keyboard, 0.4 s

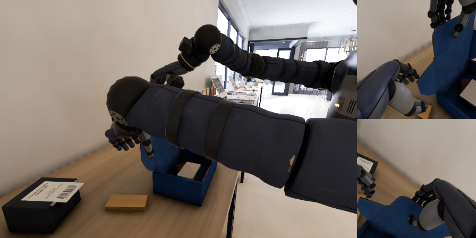R -56 99 545, -16 98 7, -91 -17 39, 29, tips 15 25 124, 21 69 125, 4 69 126, -12 70 122, -28 72 109. L -94 192 426, 18 89 42, 69 19 -70, 53, tips 15 -13 124, 21 -81 125, 4 -81 125, -13 -82 121, -27 -84 109. Base. Camera 1228, 0 26 96, 100 0 0

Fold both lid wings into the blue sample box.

R> x9 thumb 0 4 0 index 0 -5 0 middle 0 -6 0 ring 0 -6 0 little 0 -5 0
